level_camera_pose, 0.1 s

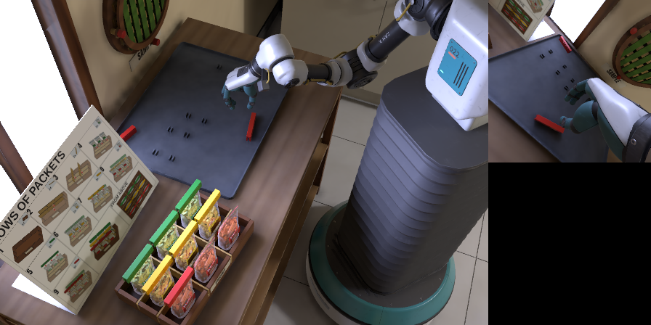R -4 1120 1000, 7 100 -2, -98 8 18, 33, tips 15 22 124, 24 71 125, 7 71 125, -10 40 66, -22 39 59. Base. Camera 2044, 0 82 58, 100 0 0
R499780500507600498402508518033t500500500i500500500m500500500r500500500l500500500 B500500500

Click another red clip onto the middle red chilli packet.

R506788501507600499400507507033t501500500i500499500m499501500r500500501
